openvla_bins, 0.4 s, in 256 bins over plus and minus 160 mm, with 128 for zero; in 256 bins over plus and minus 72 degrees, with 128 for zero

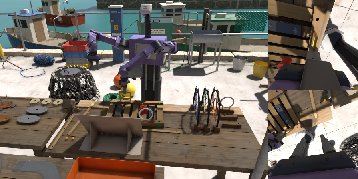R -336 -183 1855, 3 89 46, -95 -12 29, 50. L -82 26 1903, 2 88 47, 10 -47 88, 5. Base. Camera 1033, -2 -89 -46

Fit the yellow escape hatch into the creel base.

128 128 128 128 128 128 135 129 140 134 128 128 128 0 128 128 128
